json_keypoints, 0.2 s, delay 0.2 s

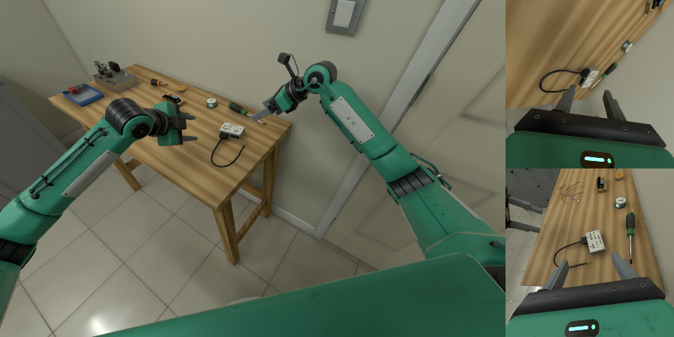R 694 -155 154, 42 63 -65, 81 -58 -4, 84. L 671 76 131, 59 -49 -64, 71 -5 70, 54. Camera 132 -15 529, 64 -13 -76, -19 -98 0
{"right": {"points": [644.2, -230.7, 232.0, 651.9, -124.8, 155.7, 736.6, -185.0, 151.5]}, "left": {"points": [599.8, 134.8, 208.0, 697.2, 73.8, 157.4, 644.3, 77.4, 105.5]}}

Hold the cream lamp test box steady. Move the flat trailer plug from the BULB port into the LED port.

{"right": {"points": [673.7, -195.9, 224.3, 676.1, -98.1, 138.4, 760.1, -154.1, 136.4]}, "left": {"points": [615.3, 104.1, 204.9, 696.1, 27.9, 146.2, 673.2, 78.0, 96.5]}}
